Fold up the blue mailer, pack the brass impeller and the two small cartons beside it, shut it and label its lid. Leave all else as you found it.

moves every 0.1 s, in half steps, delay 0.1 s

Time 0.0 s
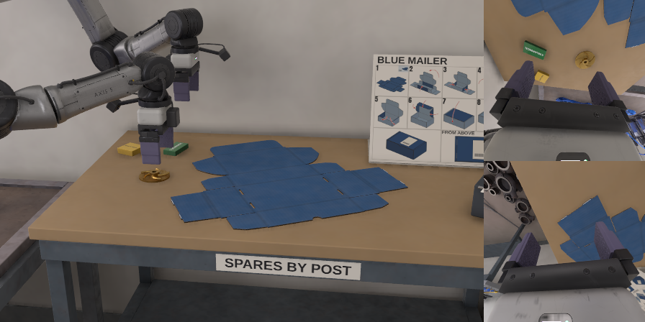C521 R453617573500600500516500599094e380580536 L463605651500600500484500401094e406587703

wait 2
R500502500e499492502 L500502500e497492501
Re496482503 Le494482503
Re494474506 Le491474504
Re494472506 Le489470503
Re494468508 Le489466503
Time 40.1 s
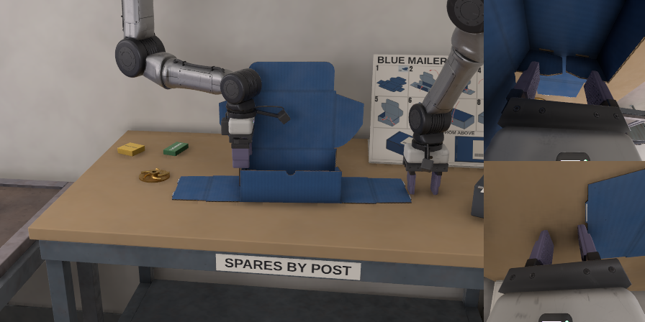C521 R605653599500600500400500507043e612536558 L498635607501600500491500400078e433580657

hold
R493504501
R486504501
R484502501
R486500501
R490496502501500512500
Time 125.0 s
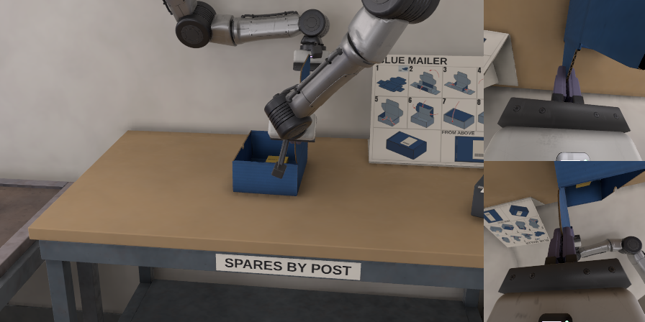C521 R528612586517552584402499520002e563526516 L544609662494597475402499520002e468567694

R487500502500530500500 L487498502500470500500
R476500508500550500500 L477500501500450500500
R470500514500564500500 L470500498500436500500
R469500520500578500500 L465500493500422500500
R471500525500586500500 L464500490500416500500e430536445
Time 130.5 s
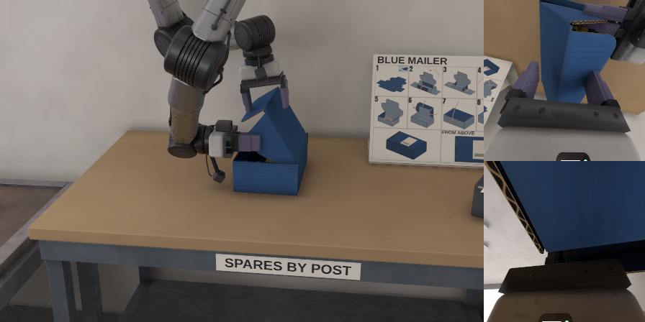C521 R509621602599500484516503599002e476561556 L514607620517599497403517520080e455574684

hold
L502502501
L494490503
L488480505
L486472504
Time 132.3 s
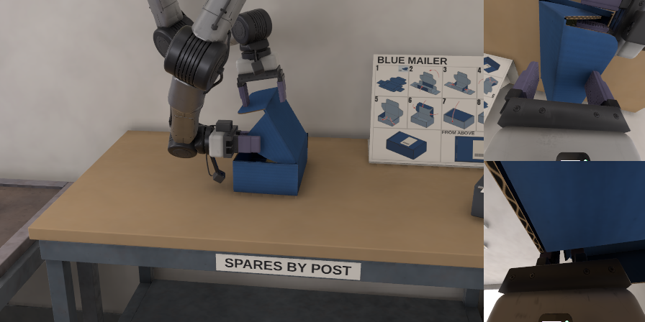C521 R509621602599500484516503599020e476561555 L512603621517599497403517520080e455574685

R490500502
R472500506
R449500507501500503540e496502512
R427500505503500508540e502504510
R431504484509498525540e510494473
R455508452518494552540e513466416
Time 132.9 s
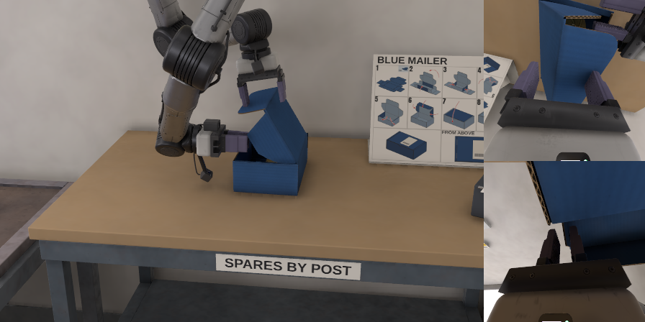C521 R500621603599503484516502599021e475561558 L512602621517599497403517520080e455574685

R481510429523492571540e523442374
R492510426525492577540e536432368
R500514444527494578500e555438382
R511518463527494578500e575448397
R524520481527492578500e595462414
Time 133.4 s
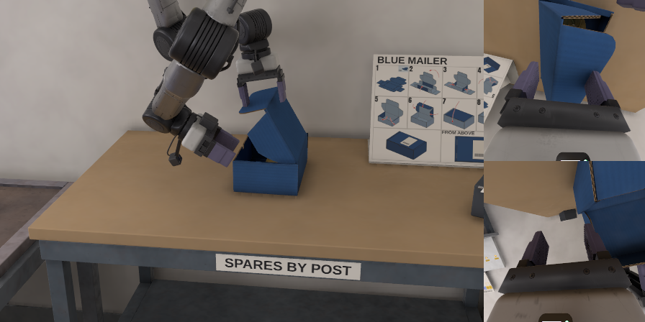C521 R493624589581559495512491599066e483549531 L512603621517599497403517520080e455574685

R533524497525492577500e615476432
R537526506525492577500e635486449
R539528512527492578500e656492467
R535532512523494564500e641500486
R525538513513498541500
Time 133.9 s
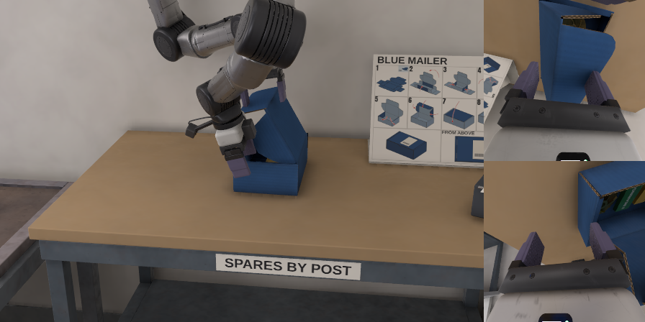C521 R501630587524596518516478596079e514542515 L512603621517599497403517520080e455574685

R511540513505500521500
R502532510
R503520504
R502518501
hold
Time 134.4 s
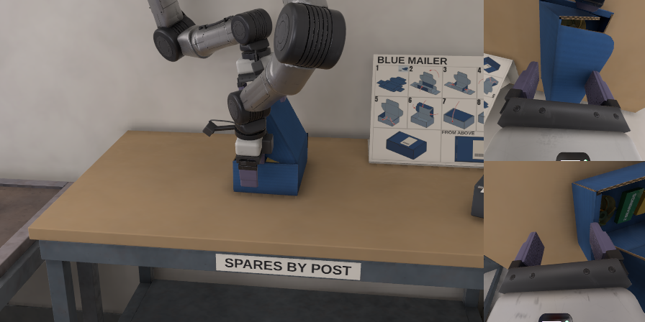C521 R504636590505597525520474595079e526545516 L512603621517599497403517520080e455574685

R502516501
hold
L494508503
L484522505
L474540507
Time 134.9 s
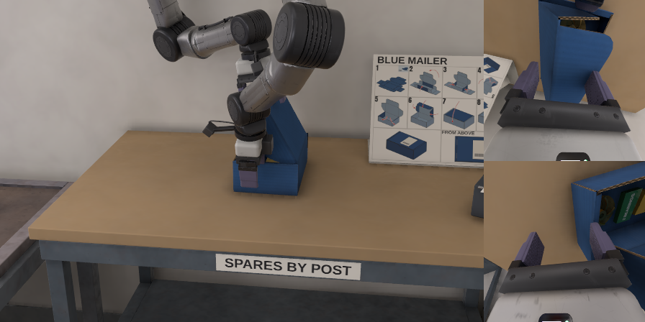C521 R504636590505596527520473594079e526544516 L512604621517599497403517520080e454574685

L474554507
L483560507
L496560503499500497500
L509556500498500495500
L516550499498500495500
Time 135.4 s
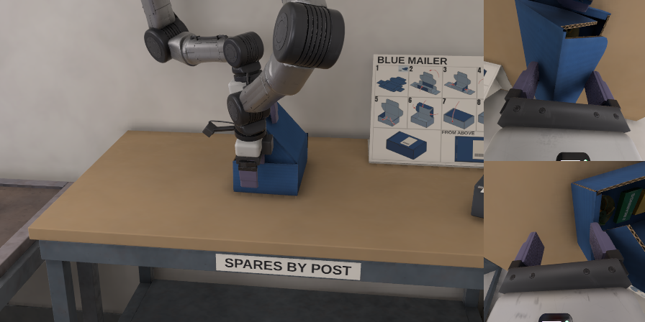C521 R504636590505596527520473594079e526544516 L508617621518598496404518520080e448575687

L516544499498500495500
L513538500
L506532501501500503500
L499530502502500510500
L496526503502500517500
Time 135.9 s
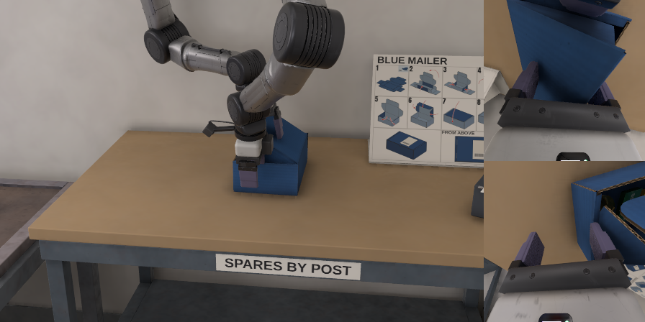C521 R504636590505596527520473594079e526544516 L511627621520598496404520520081e448576685

L494522503504500522500
L487516507504500522500
L477512513504500518500
L473514517505500516500
L471518516505500516500
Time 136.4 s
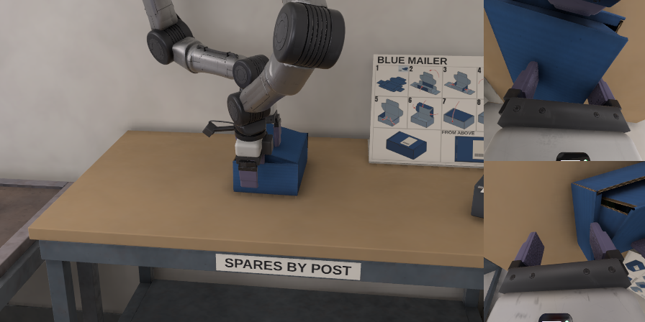C521 R504636590505596527520473594080e526544516 L508630622507600498402507520082e450576683

L478520511501500514500
L487518507
L493514505502500505500
hold
L496504503
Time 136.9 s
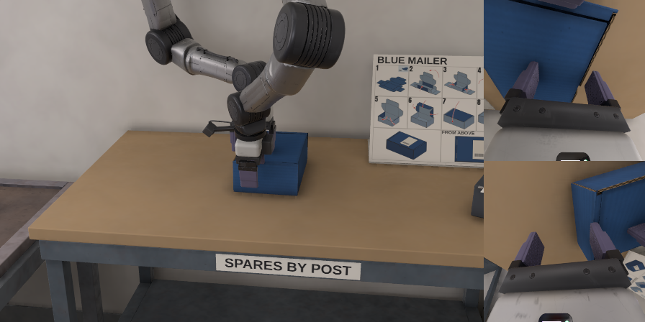C521 R504636590505596527520473594079e526544516 L505634623501600500402501521080e449576683

hold
hold
R500496496493500501468 L496488503
R501472489494498499500 L498470504501500503460
R510440481494492494500e527466478 L510446507500500500460
R527422471490484488500e544454473 L527434514500498500460
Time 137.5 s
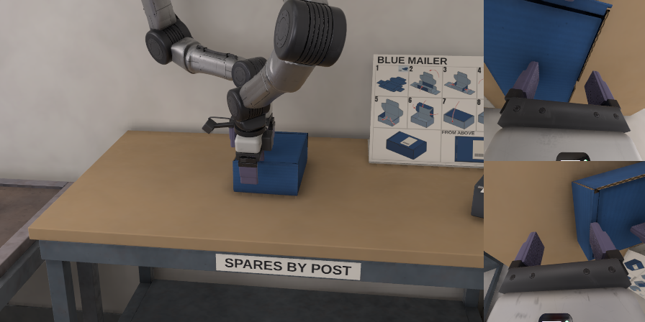C521 R504633589505597525519475595077e527543515 L504630624500600500402500521080e449576683

R561438466487464473500e562458481 L551442532
R589464464482448461500e574468492 L572458547500500500460
R607482464481438454500e581472500 L585468558500502500460
R607486464481438454500e577470504 L586472556500500500460
R606488463480438453500e574468505 L569478545500500500460
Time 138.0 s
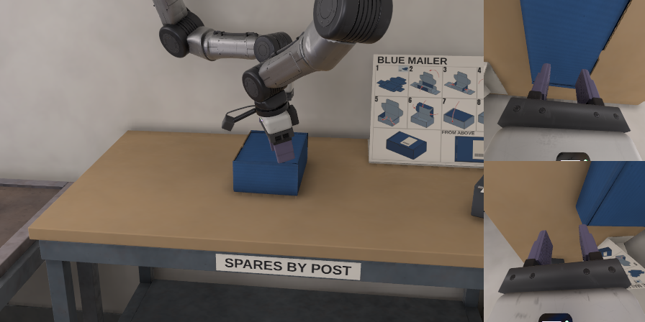C521 R523621580525595518475489596047e543533511 L520617634500600500402500520041e458572689

R605488465480438453500e571466508 L548484532500500500464
R604488467480438453500e570462510 L526490518
R604486467480438456500
R605490467480438456500
R608492467481438454500
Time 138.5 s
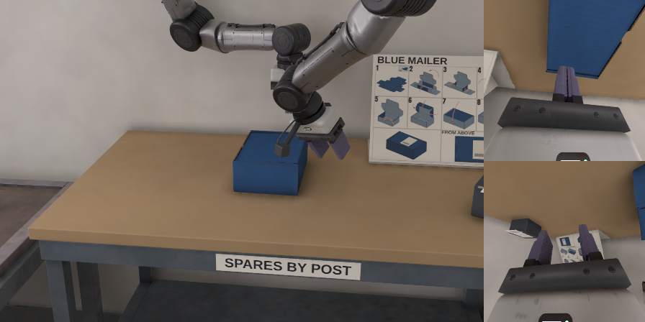C521 R550617571551583524429524567047e562524514 L529614640500600500402500520000e465568691

R611498466481440454500
R615504461481440454500
R616512460482444457500
R615520457482446461500
R614526456483450464500
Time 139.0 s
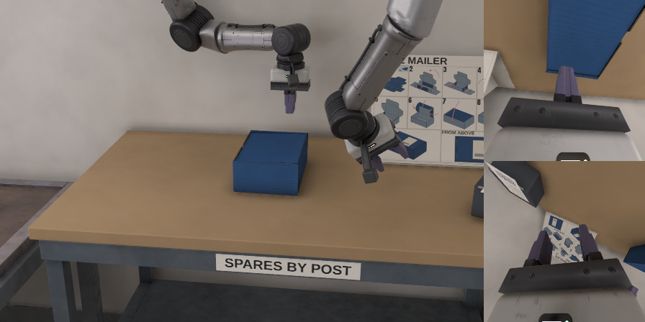C521 R580618562563564544424562519047e575514518 L529614640500600500402500520000e465568691

R614530456483452464500
R614532456485452465500
R611530457485452465500
R608528458485454465500
R603528459484456467500
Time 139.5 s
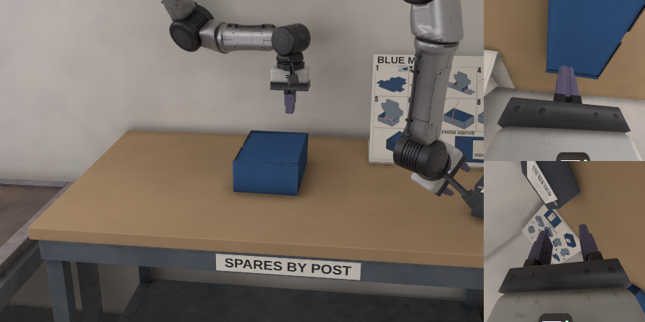C521 R610626551558552563449583479047e576519521 L529614640500600500402500520000e465569691

R586526466487462473500
R567520472491472479500
R539512482494484486500
R515506492497494494500
R503502499
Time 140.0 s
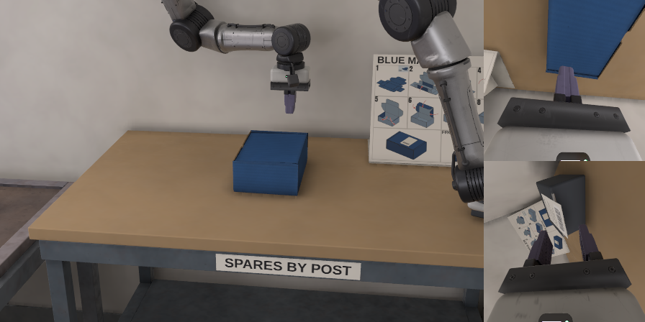C521 R627631544550547573474588461047e574535529 L529614640500600500402500520000e465569691

hold
hold
hold
R511502510
R520506522
R526506532
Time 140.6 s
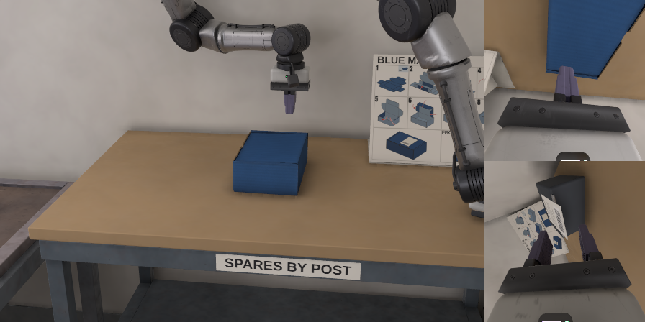C521 R628631545550547573473588461047e574535530 L529614640500600500402500520000e465569691

R523504533
R520500526
R517500520500500500460
R508500511500500500460
R503500504500500500460
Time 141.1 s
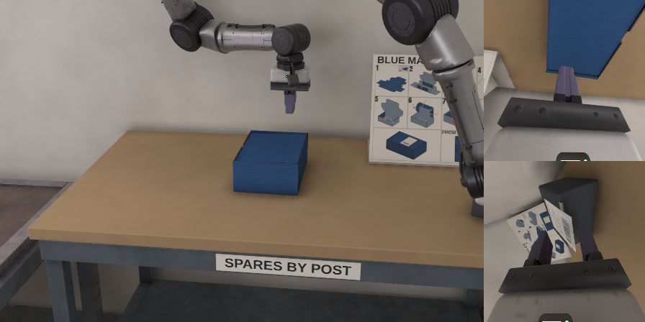C521 R633632552550547573473588461047e577537533 L529614640500600500402500520000e465569691

hold
R501500498500500500460
R500500500500500500467
hold
hold
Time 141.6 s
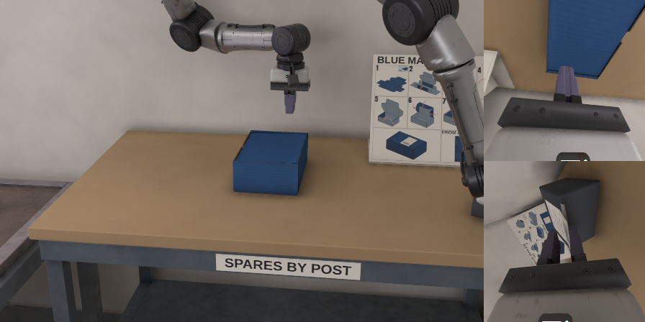C521 R634632553550547573473588461014e577537533 L529614640500600500402500520000e465569691

hold
hold
hold
hold
R498486499
R497468496
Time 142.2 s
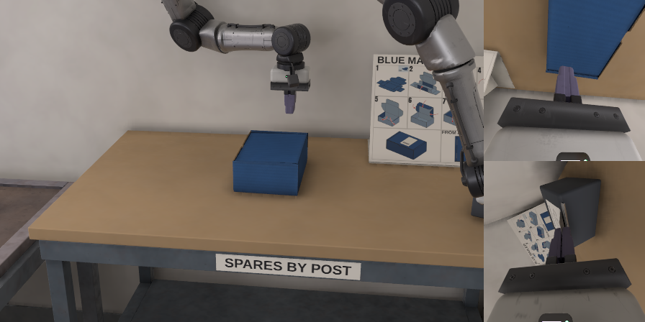C521 R634631553550547573473588462000e577537533 L529614640500600500402500520000e465569691

R497444494
R492428494
R477422508
R458432528
R430458551
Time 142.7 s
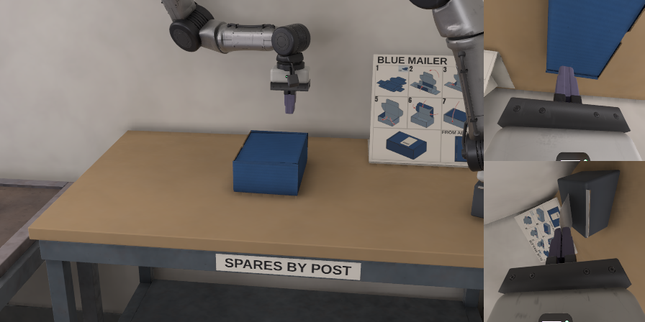C521 R632617552550547572473588461000e583518526 L529614640500600500402500520000e465569691

R410480568
R401494577
R400496578
R400498578
R400498578
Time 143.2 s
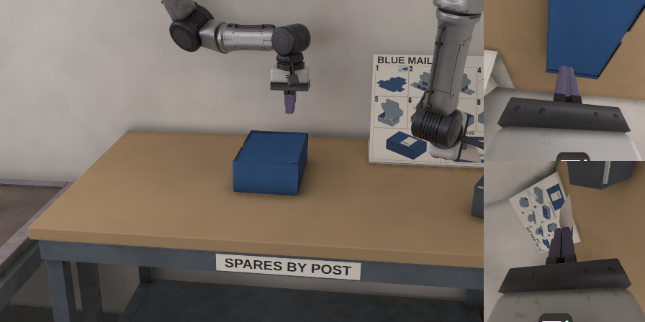C521 R610611569550547572473588461000e586508525 L529614640500600500402500520000e465569691

R401498577
R404496574
R423496561
R443498544
R470498523
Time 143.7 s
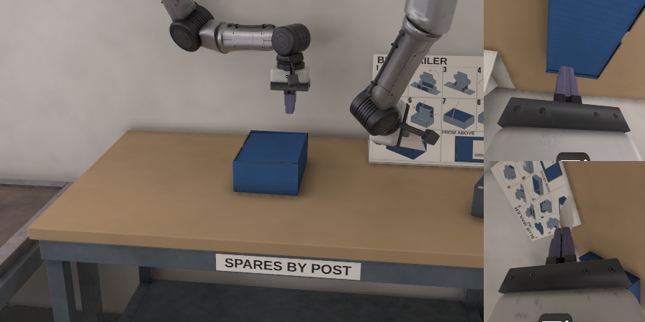C521 R585610587550547572473588461000e581515523 L529614640500600500402500520000e465569691

R489500508
hold
R502500501
hold
B498502495
B496506485
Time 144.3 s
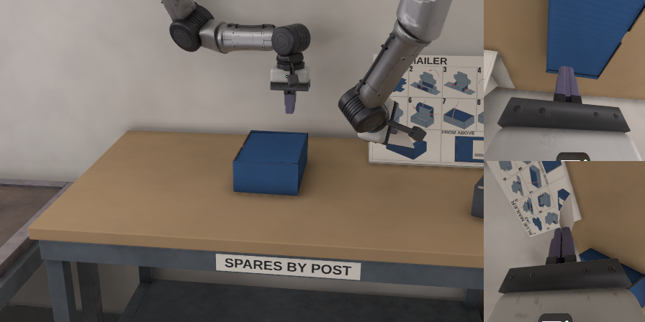C521 R581610590550547573473588461000e579517522 L529614640500600500402500520000e465569691

B493512474
B490517463
B487522453
B483526444
B479529436
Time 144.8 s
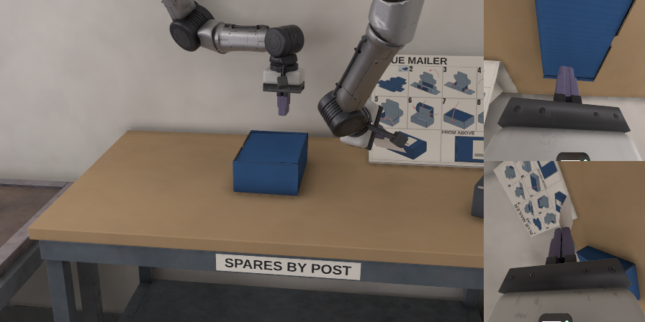C521 R571610580557547567469588464000e561517513 L523614635500600500405500530000e465569693

B475531430
B472532424
B468533420
B465533417
B463531416
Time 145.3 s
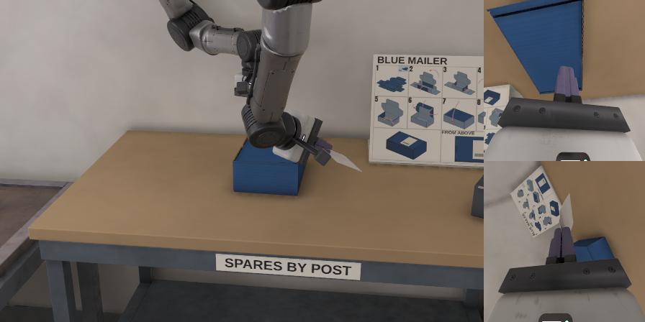C521 R536610557572547551461588473000e510517494 L505614622500600500415500553000e463569693

B461528416
R500500500 B461525418
B461522422
B463518427
B466514433
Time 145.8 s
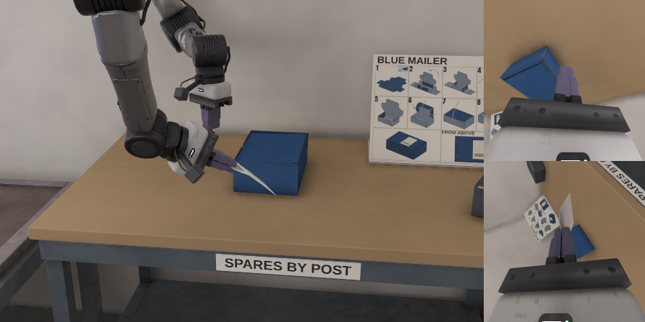C521 R488610536584547527455588486000e445517484 L477614608500600500435500576000e458569687

B469511440
B474508449
B479505458
B484503468
B489502479
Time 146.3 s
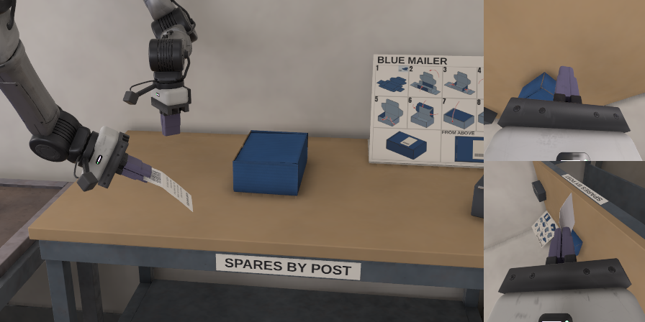C521 R452610526588547509453588495000e399517484 L456614598500600500452500587000e454569680

B495501490
hold
hold
hold
hold
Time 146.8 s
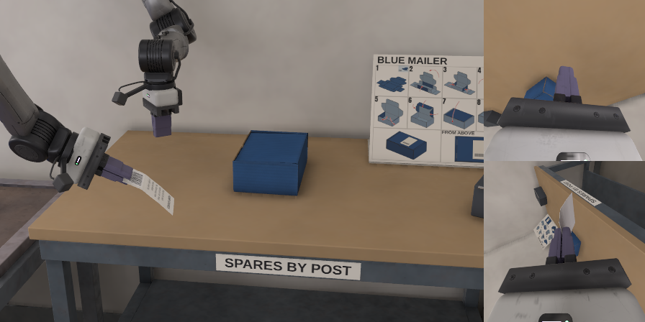C521 R446610525588547506453588497000e391517484 L452614597500600500455500589000e453568678

hold
hold
R514502521499502497500 L521500511500492500500
R528502546500504496500 L546500524500484500500
R547504579499506493500 L577500543500476500500
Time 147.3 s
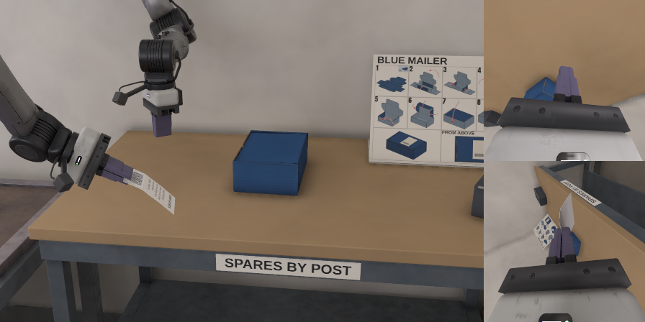C521 R446610526588547505453588497000e390518485 L453614597500600500453500589000e453568679

R559504594498506490500 L595500552500470500500
R565506604499508488500 L605500558500464500500
R564506606499508488500 L607500559500464500500
R564504606498508490500 L605500558500464500500
R565504604500508491500e510596580 L605502558500464500500
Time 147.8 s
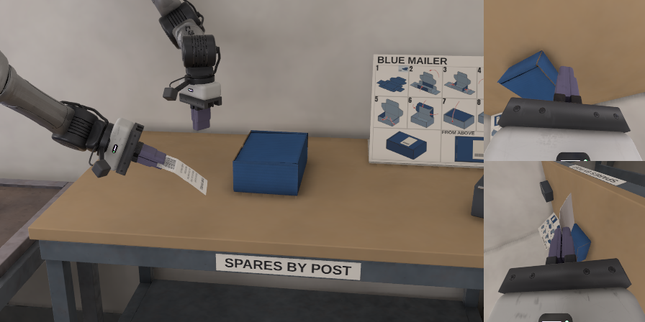C521 R460612549592539499461592499000e385540497 L477614610500600500431500573000e459566690

R565506604501508489500e520592587 L606500556500464500500
R564506606499508488500e523588594 L608500557501464498500
R564504606498508490500 L605500558501464498500
R562504605498508490500 L603500557500464500500
R562504605499506488500 L606500556500464500500
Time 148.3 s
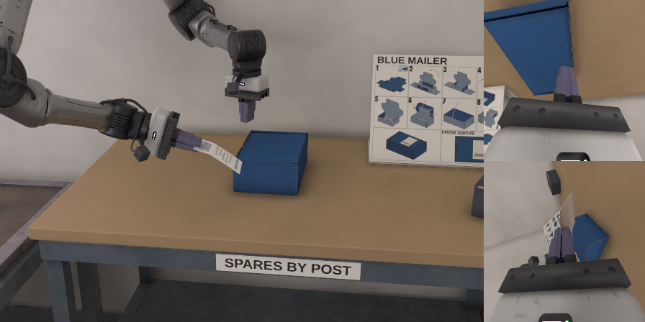C521 R477613577595530492470595501000e390563521 L504615625500600500412500547000e465561697

R562506605499506488500 L604500555500466500500
R564506606498508490500 L585500545501472498500
R562506605500508491500e559538610 L560498532501480498500
R562504605500508491500 L530500516500488500500
R560506600498508490500 L511500506
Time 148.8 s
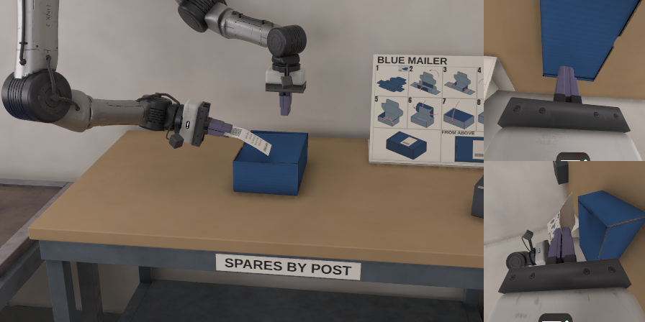C521 R493614604597521485479598502000e401577550 L527615638500600500402500522000e472556696

R552518586500506491500
R539530568501504494500
R522534536499502497500
R509528514 L499500497
R501518498
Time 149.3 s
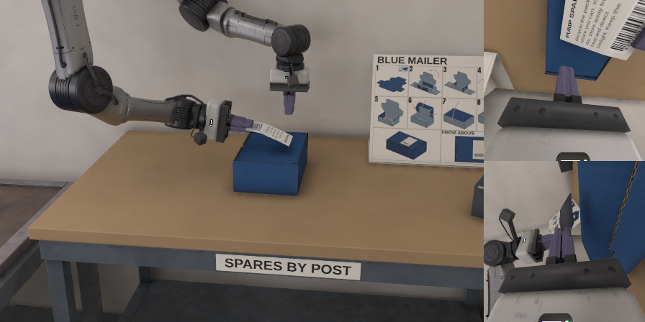C521 R505619624597514480486599503000e415580573 L528614639499600500402499520000e472555696

hold
hold
hold
R498500499
hold
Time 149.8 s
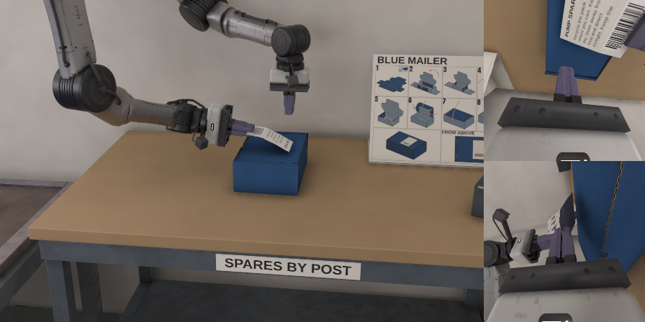C521 R505621624597514480486599502000e416580574 L528615639499600500402499520000e472555696

L499500497
R500506500 L498502487
R500512500 L495506475
R500520500 L490510459
R503524499 L490512447
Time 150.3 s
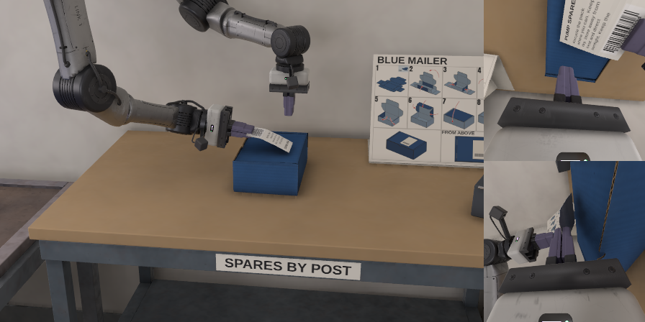C521 R505623624597514480486599502000e416579575 L528615636499600500402499520000e472555694

R503526499 L487512439
R501526498 L488516442
R500522500 L490528454
R499518502 L492544469
L495552484
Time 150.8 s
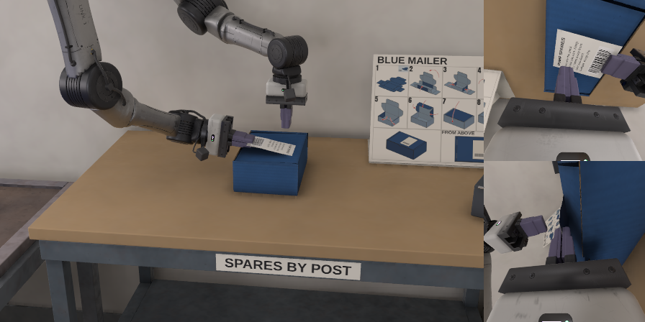C521 R505629624597514480486599502000e419579577 L525619622499600500402499520000e472556682

L498554495
L500546500
L500536500
L500526500
L500518500
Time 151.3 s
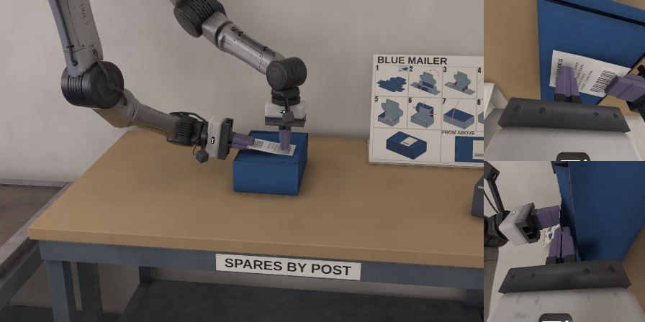C521 R505630624597514480486599502000e420579578 L524632620499600500402499520000e470556673

L500510500
R500500500500500500510
R500500500500500500509
hold
hold
